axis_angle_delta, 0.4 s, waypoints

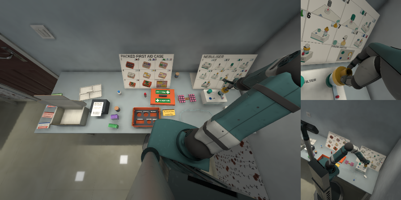R 539 -257 163, 2 -2 -100, 87 -49 3, 10, tips 16 29 124, 15 64 126, 7 45 70. Base. Camera -4 190 822, 38 12 -92, 29 -96 0

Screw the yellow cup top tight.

position: 0.0 0.0 0.0; gripper: 0.7; thumb: -1.5 0.3 0.0; index: 1.4 -0.3 0.0; middle: 0.0 0.0 -0.1
